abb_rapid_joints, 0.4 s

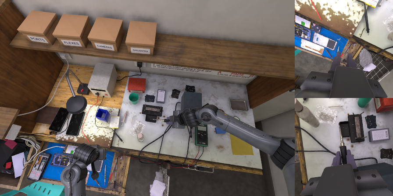R joints 31 46 -67 94 -42 -24 29, 427 -161 912, 21 37 -90, 97 -20 14, 20. L joints -25 -5 10 116 -39 -91 28, 270 240 926, 0 0 -100, 0 -100 0, 22. Torso joints 638. Base. Head -6 66. Camera 219 -6 1748, 41 -4 -91, -10 -99 0
T_ROB_R: MoveAbsJ [30.8,45.6,-66.8,94.2,-41.8,-23.9,28.6], vmax, fine, tool0;
T_ROB_R: g_MoveTo 19.8;
T_ROB_L: MoveAbsJ [-25.5,-4.9,9.7,116.4,-38.5,-90.6,27.8], vmax, fine, tool0;
T_ROB_L: g_MoveTo 22.4;
Set_torso [638.0];
Set_base [0.0,0.0,0.0];
Set_head [-5.8,66.0];

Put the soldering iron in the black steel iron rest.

T_ROB_R: MoveAbsJ [33.5,32.5,-73.1,83.4,-19.1,-32.2,14.4], vmax, fine, tool0;
T_ROB_R: g_MoveTo 0.5;
T_ROB_L: MoveAbsJ [-25.5,-5.1,9.8,116.5,-38.6,-90.7,27.6], vmax, fine, tool0;
Set_base [-0.1,0.1,0.0];
Set_head [-5.6,65.9];
